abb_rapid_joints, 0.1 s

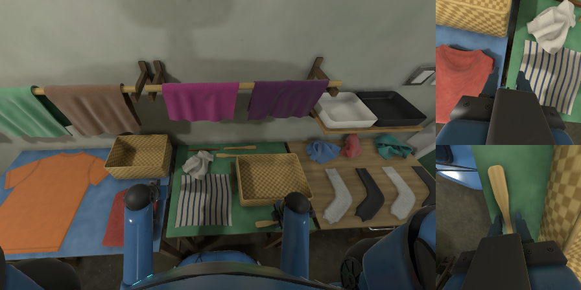R joints 16 -22 129 0 -106 -110, 284 -272 792, 0 0 -100, 100 7 0, 31. L joints -1 -16 139 0 -95 0, 405 213 897, 47 0 -88, -1 -100 0, 40. Torso joints 646. Base. Head -3 52. Camera 105 -3 1565, 62 -3 -78, -5 -100 0
T_ROB_R: MoveAbsJ [15.7,-22.4,128.9,0.1,-106.3,-109.8], vmax, fine, tool0;
T_ROB_R: g_MoveTo 30.9;
T_ROB_L: MoveAbsJ [-0.7,-16.2,139.5,-0.4,-95.1,0.2], vmax, fine, tool0;
T_ROB_L: g_MoveTo 40.0;
Set_torso [645.7];
Set_base [0.0,0.0,0.0];
Set_head [-3.0,51.6];

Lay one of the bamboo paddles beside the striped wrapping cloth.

T_ROB_R: MoveAbsJ [15.7,-22.6,129.2,0.2,-106.1,-109.8], vmax, fine, tool0;
T_ROB_R: g_MoveTo 29.3;
T_ROB_L: MoveAbsJ [-0.7,-16.2,139.5,-0.4,-95.2,0.2], vmax, fine, tool0;
Set_base [-0.1,0.0,0.0];
